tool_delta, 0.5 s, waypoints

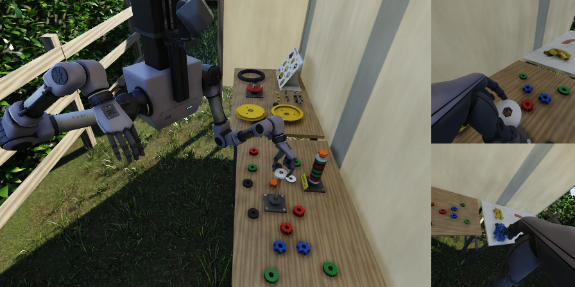R -260 474 594, 0 100 0, 71 0 -71, 96, tips 15 -12 123, 26 105 124, 5 106 125, -16 106 122, -40 102 103. L 303 823 837, -25 89 -38, -88 -4 48, 34, tips 15 -12 125, 23 -76 126, 5 -45 63, -12 -43 56, -28 -41 51. Base. Camera 1867, 0 62 79, 100 0 0

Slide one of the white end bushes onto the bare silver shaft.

R500500500 L448495601500500500485t503481498i498519496m500500500r500500500l500500500 B500500500
